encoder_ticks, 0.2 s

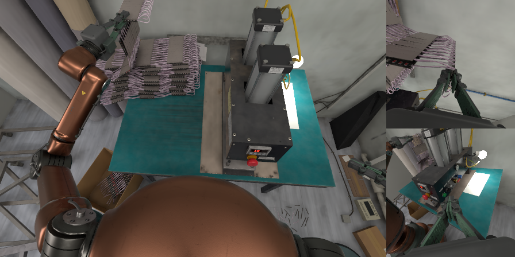R joints -26 45 66 116 -64 90 -47, 306 -476 1082, 66 56 -50, 64 -77 0, 0. L joints 36 50 -8 113 34 -38 -64, 773 304 1207, 93 -35 0, 0 0 100, 6. Torso joints 357. Camera 110 4 1637, 46 3 -89, 7 -100 0
1750,2563,2798,3365,1314,3078,1517,0,2456,2617,1952,3334,2438,1613,1319,6,357

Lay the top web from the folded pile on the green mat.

1749,2562,2798,3365,1313,3078,1516,0,2468,2719,1986,3320,2570,1645,1288,1,358
